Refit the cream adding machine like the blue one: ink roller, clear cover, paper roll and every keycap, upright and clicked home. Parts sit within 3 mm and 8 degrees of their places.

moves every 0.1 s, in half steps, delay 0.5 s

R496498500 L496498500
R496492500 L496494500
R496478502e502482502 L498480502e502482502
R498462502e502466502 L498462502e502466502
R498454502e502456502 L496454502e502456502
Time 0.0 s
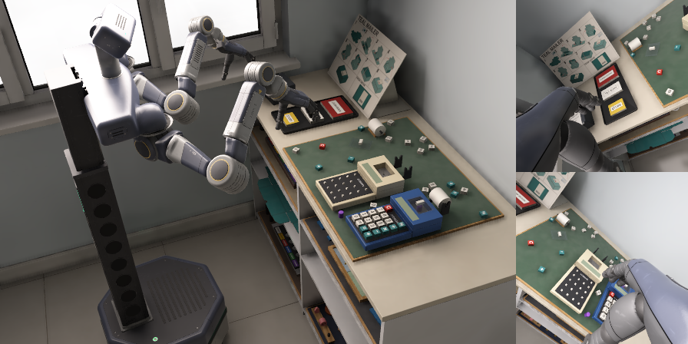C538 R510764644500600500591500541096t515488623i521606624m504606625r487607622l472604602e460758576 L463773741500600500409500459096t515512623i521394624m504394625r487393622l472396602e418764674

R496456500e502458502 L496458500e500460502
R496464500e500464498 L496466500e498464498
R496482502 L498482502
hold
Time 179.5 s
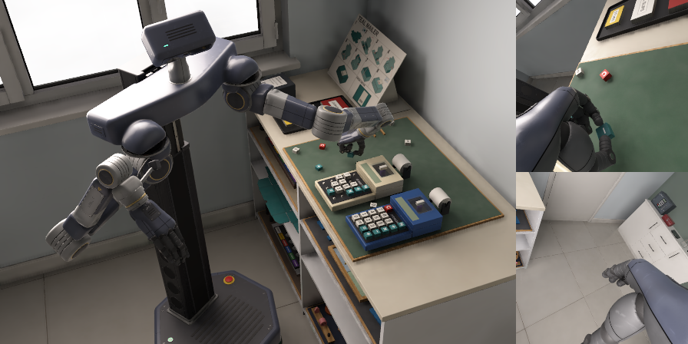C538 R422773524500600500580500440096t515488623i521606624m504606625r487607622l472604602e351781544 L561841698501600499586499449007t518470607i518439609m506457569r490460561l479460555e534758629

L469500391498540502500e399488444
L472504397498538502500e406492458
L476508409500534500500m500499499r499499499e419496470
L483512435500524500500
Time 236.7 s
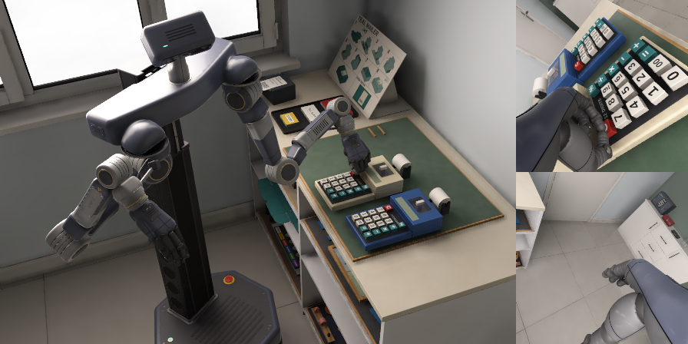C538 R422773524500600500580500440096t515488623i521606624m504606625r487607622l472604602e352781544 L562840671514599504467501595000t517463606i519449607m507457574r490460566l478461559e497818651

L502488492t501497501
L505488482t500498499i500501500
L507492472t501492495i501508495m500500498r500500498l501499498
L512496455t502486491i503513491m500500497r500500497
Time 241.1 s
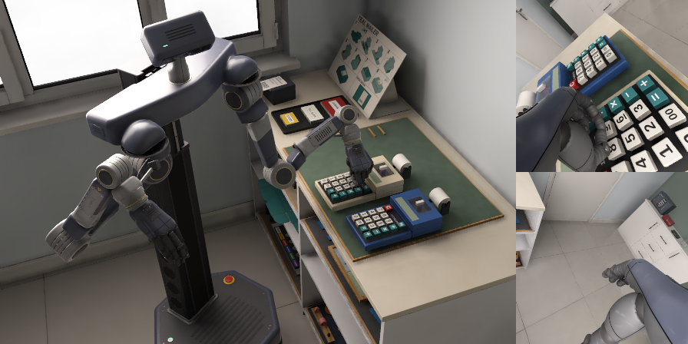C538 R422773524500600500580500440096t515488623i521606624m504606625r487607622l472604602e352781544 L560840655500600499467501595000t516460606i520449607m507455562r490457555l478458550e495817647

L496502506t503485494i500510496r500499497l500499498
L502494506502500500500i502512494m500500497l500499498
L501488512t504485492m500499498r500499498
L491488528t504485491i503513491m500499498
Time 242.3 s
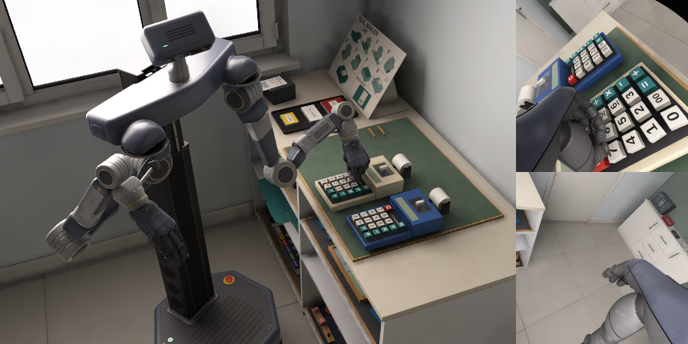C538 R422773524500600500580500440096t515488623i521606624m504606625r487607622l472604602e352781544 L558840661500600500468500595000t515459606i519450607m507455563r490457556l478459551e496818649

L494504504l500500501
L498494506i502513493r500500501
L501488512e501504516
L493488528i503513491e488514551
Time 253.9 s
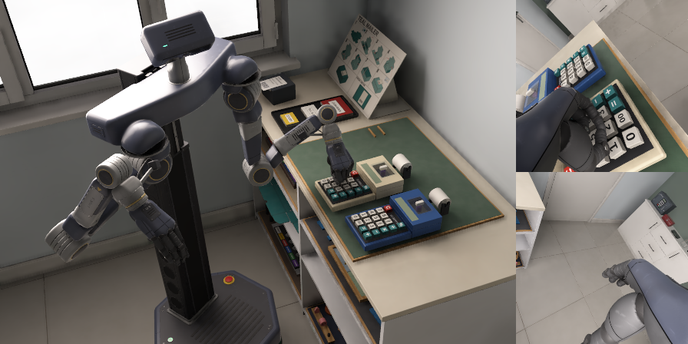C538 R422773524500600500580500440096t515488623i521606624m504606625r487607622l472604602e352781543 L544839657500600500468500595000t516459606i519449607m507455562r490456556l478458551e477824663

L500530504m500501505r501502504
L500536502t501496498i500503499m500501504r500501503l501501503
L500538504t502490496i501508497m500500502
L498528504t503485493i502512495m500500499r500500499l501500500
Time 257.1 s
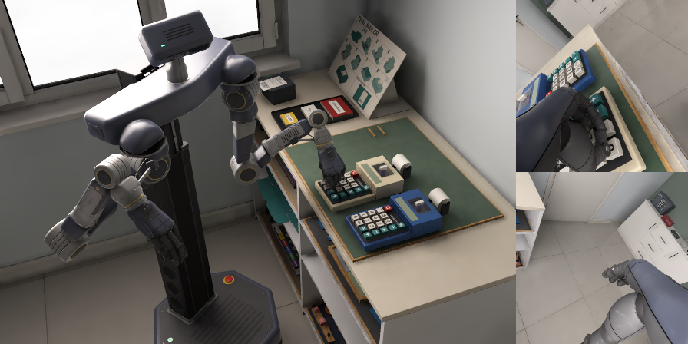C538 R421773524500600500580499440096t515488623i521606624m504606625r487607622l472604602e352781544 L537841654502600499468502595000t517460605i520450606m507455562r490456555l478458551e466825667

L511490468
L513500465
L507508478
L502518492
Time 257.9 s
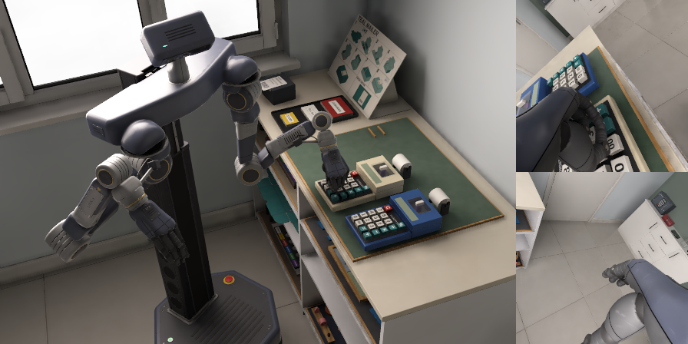C538 R422773524500600500580500440096t515488623i521606624m504606625r487607622l472604602e352781543 L539840648500600500468500595000t517459606i519449607m507455563r490456555l478458550e469825666

L498514504
L500502502
L500492500
L503488488
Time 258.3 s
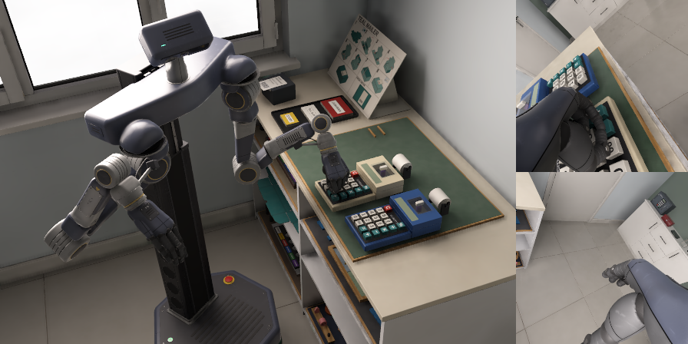C538 R421773524500600500580499440096t515488623i521606624m504606625r487607622l472604602e352781544 L539841647502600499468502595000t517460605i520450606m507455563r490456555l478458550e468825666

L511490468
L513500465
L507508480
L502518494
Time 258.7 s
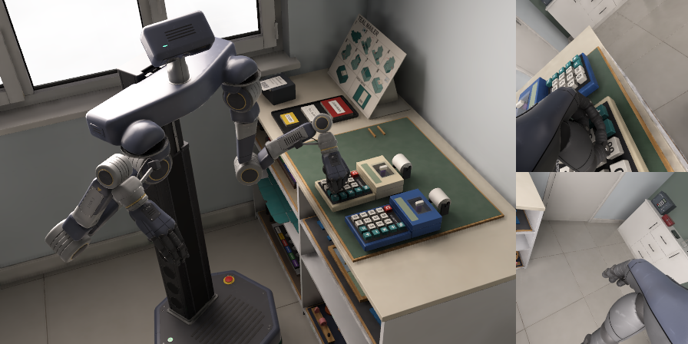C538 R422773524500600500580500440096t515488623i521606624m504606625r487607622l472604602e352781544 L539841647500600500468500595000t517459606i519450607m507455563r490456555l478458550e468825666

L500530500t503486492i503512492m500500499l500499500
L498536504t503487492m500499498r500500499l500499499
L498540504t503484491i503513491m500500499
L498532504l501500500
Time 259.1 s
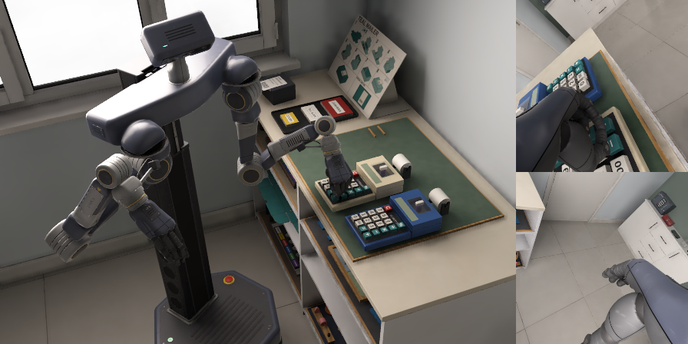C538 R422773524500600500580500440096t515488623i521606624m504606625r487607622l472604602e352781543 L541840642500600500468500595000t517459606i519449607m507455563r490456555l478458550e470825666

L498514504t503484492r500500501
L498500504m500500501
L498490504
L498484504l500500501
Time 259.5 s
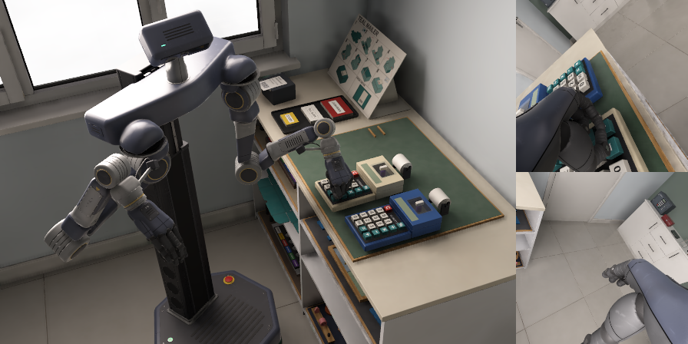C538 R421773524500600500580500440096t515488623i521606624m504606625r487607622l472604602e352781544 L542841640502600499468502595000t517459605i519450606m507455562r490456555l478458550e469825666

hold
hold
hold
L500500502
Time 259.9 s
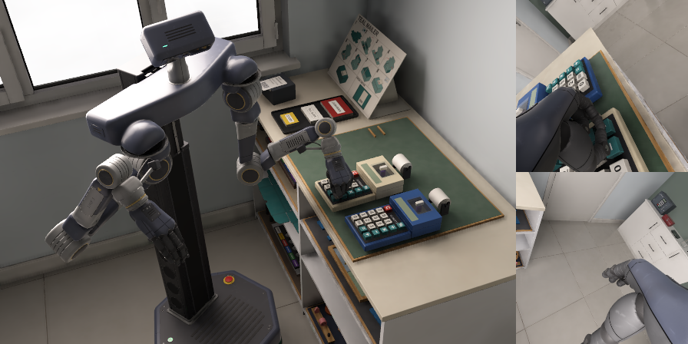C538 R422773524500600500580500440096t515488623i521606624m504606625r487607622l472604602e352781544 L542841641500600500468500595000t517459606i519449607m507455562r490456555l478458550e470825666

L500496504t503488493i502511493m500500501r500501501l501501501
L502488508t500504502i499495501m500502504r500502504l500500502
L505472520t498522507i496475506m499500507r500503507l501503505
L510456536t498529506i496469506m499501510r500502508l500502504
L514456541t498525503i497475503l500501503
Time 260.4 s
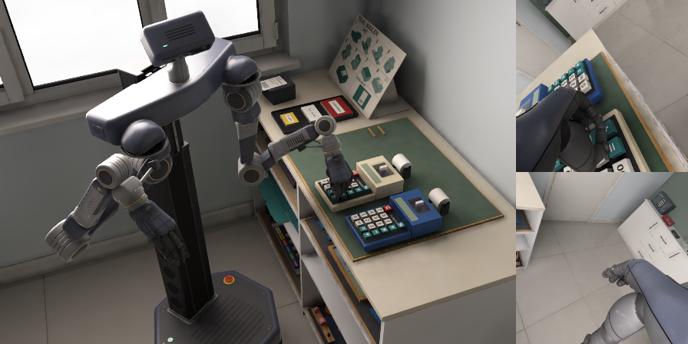C538 R422773524500600500580500440096t515488623i521606624m504606625r487607622l472604602e352781543 L541839641500600500468500595000t517458606i519449607m507455562r490456556l478458551e471825665

L511470534t500513500m500501505r500501503l500500502
L509478526r500500502
L507482522l500500502e521498525
L505482522e514500551
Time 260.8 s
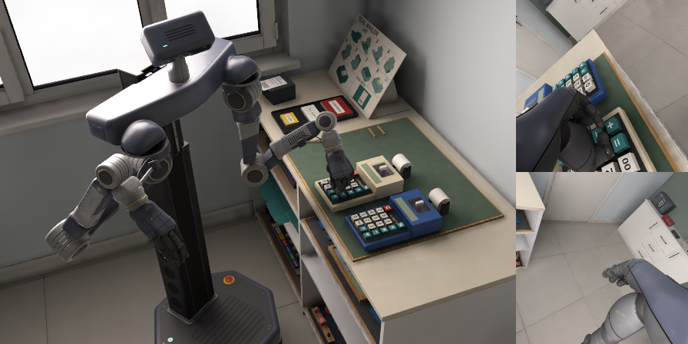C538 R422773524500600500580500440096t515488623i521606624m504606625r487607622l472604602e352781543 L542834644500600500468500595009t516469611i517436612m506456568r490459561l478460554e474825664

L503484524l500500502e510498556
L505484524l501501502e512496548
L507482526e516494549
L512472538e523488565
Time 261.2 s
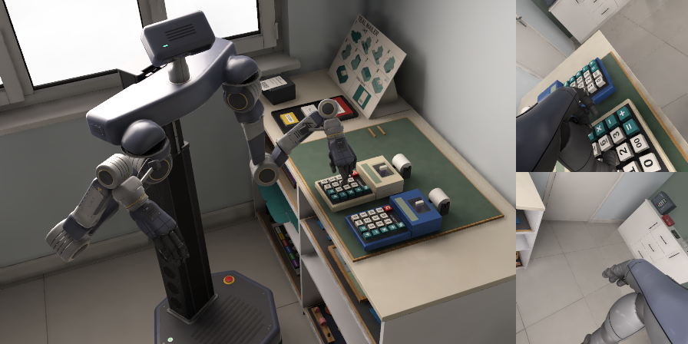C538 R422773524500600500580500440096t515488623i521606624m504606625r487607622l472604602e352781543 L545828650500600500468500595036t515488612i515418612m506457574r490460566l478460557e482824662

L516464549e525480579
L517462557e526474581
L519462569e526466583
L524460581e524460585
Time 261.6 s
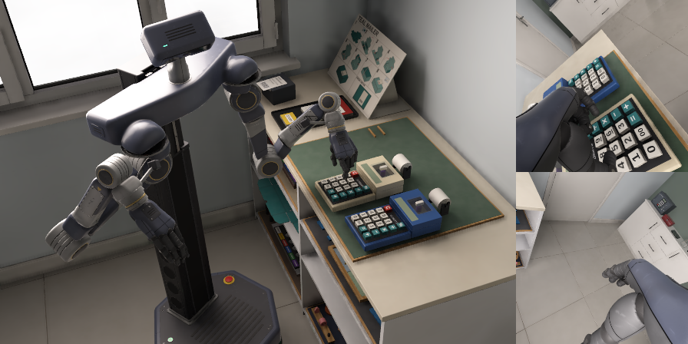C538 R422773524500600500580500440096t515488623i521606624m504606625r487607622l472604602e352781544 L546824655500600500468500595036t515488612i515418612m506457574r490460566l478461559e485823673

L526468585e519458575
L524480581e513464560
L521490569e508472542
L516496555
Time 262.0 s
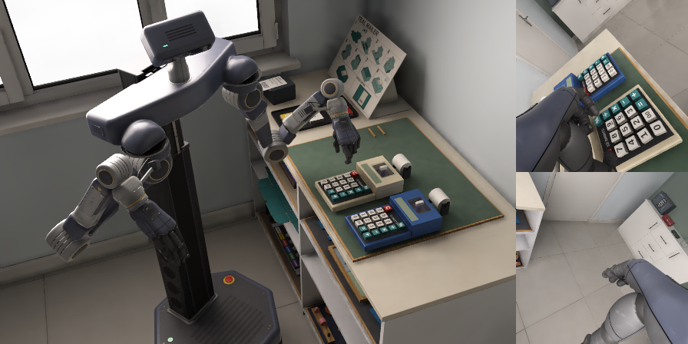C538 R422773524500600500580500440096t515488623i521606624m504606625r487607622l472604602e352781544 L550816665500600500468500595036t515488612i515418612m506457574r490460566l479461560e491819688

L512498536
L505500518
L500500508
hold
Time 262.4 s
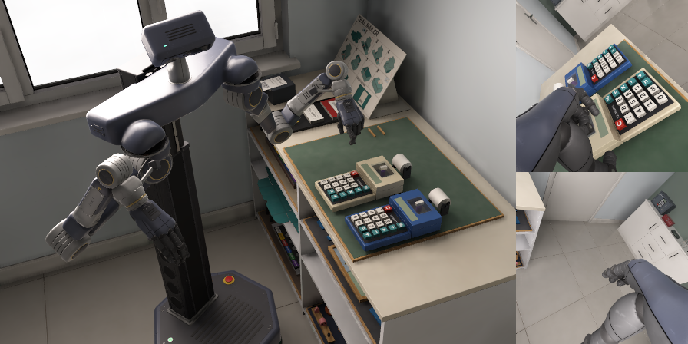C538 R422773524500600500580500440096t515488623i521606624m504606625r487607622l472604602e352781544 L555811683500600500468500595036t515488612i515418612m506457574r490460566l479461560e495811704

hold
hold
hold
hold
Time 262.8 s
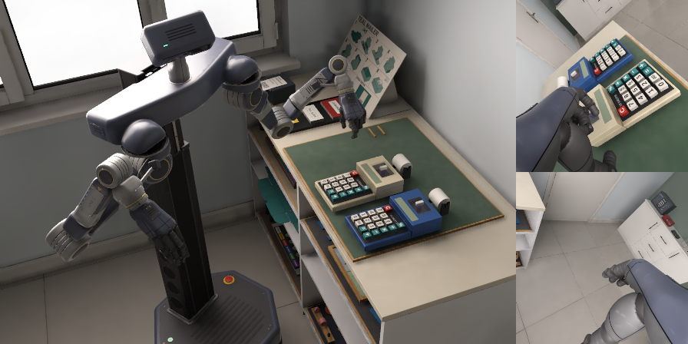C538 R422773524500600500580500440096t515488623i521606624m504606625r487607622l472604602e352781544 L558811689500600500468500595036t515488612i515418612m506457574r490460566l479461560e496808708

L498498500
hold
hold
hold
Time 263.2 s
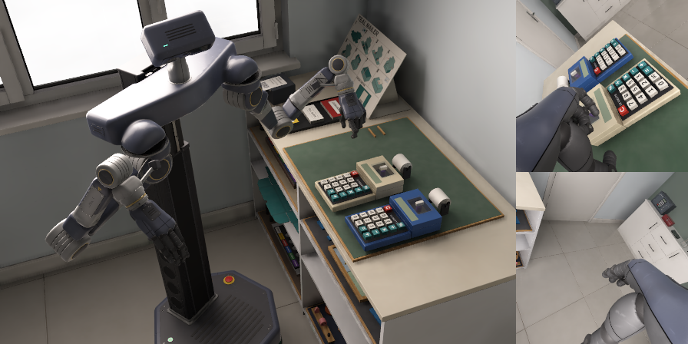C538 R422773524500600500580500440096t515488623i521606624m504606625r487607622l472604602e352781544 L558811690500600500468500595036t515488612i515418612m506457574r490460566l479461560e496808708

hold
hold
hold
hold
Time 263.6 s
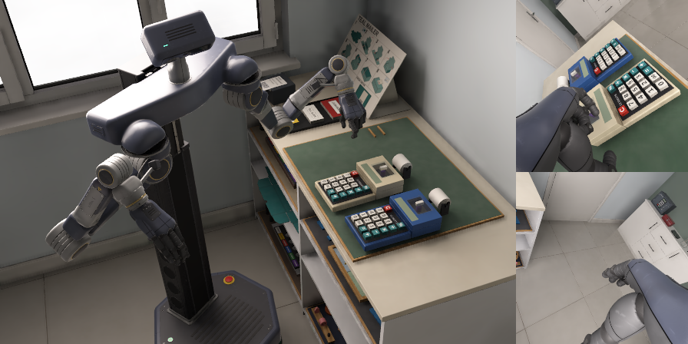C538 R422773524500600500580500440096t515488623i521606624m504606625r487607622l472604602e352781544 L558810690500600500468500595036t515488612i515418612m506457574r490460566l479461560e496808708

done
